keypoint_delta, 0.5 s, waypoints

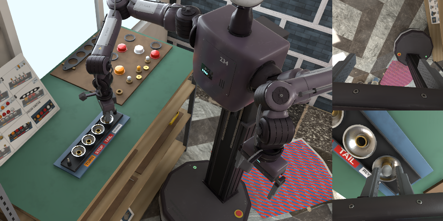R -196 1186 1047, 0 100 0, -42 0 91, 27. L 283 838 532, 0 100 0, -61 0 79, 110. Base. Camera 1247, 4 74 68, 100 -5 0

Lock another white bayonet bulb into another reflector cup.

R522466577511499498487499500 L500500500501500499501500499 B500500500
